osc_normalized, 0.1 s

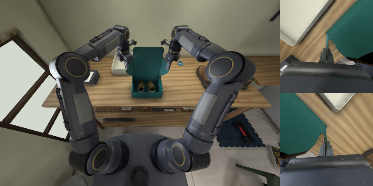R 578 -208 191, 3 3 -100, 75 -66 0, 2. L 581 85 191, 3 -2 -100, -77 -64 0, 2. Base. Camera 46 -1 629, 58 -1 -82, -1 -100 0

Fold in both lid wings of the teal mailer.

[-0.017, 0.018, 0.000, 0.000, -0.003, -0.113, 1.00, -0.019, -0.017, 0.000, -0.001, -0.004, 0.113, 1.00, 0.000, 0.000, 0.000]
